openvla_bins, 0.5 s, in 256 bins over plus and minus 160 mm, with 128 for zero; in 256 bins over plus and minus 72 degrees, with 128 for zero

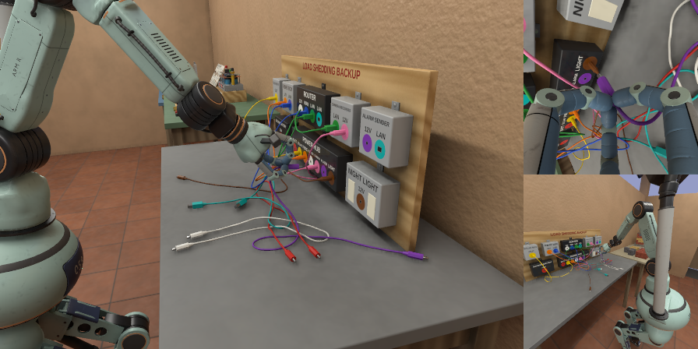R 59 -20 847, 71 46 53, -64 73 23, 3, tips 0 -6 130, 11 5 132, -9 3 132. Base. Camera 424, -4 -93 -35

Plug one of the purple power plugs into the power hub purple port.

156 137 216 130 120 121 0 128 128 128 128 128 128 128 128 128 128 128 128
